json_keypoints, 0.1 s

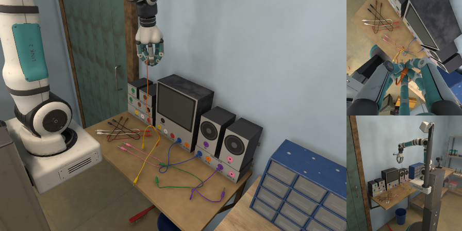R 510 42 522, 14 1 -99, -7 -100 -2, 7, tips 0 -11 146, 18 -6 145, 6 10 146, -6 10 146, -11 -4 145. Base. Camera -96 -623 853, 63 55 -55, 69 -72 7
{"arm": {"points": [492.9, 40.9, 640.5, 510.9, 55.9, 522.0, 509.0, 28.5, 521.4], "thumb": [0.0, -11.2, 146.4], "index": [17.8, -5.5, 144.7], "middle": [6.3, 10.2, 145.6], "ring": [-6.3, 10.3, 145.5], "little": [-11.1, -4.2, 144.8]}, "base": [0.0, 0.0, 0.000]}

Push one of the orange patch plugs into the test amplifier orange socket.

{"arm": {"points": [482.7, 35.4, 683.0, 512.2, 52.5, 566.8, 505.6, 20.6, 565.0], "thumb": [0.0, 10.1, 132.2], "index": [-1.7, 0.8, 132.2], "middle": [-8.7, -14.9, 123.6], "ring": [6.8, -13.7, 125.5], "little": [10.0, 9.5, 127.8]}, "base": [0.2, 0.0, 0.000]}
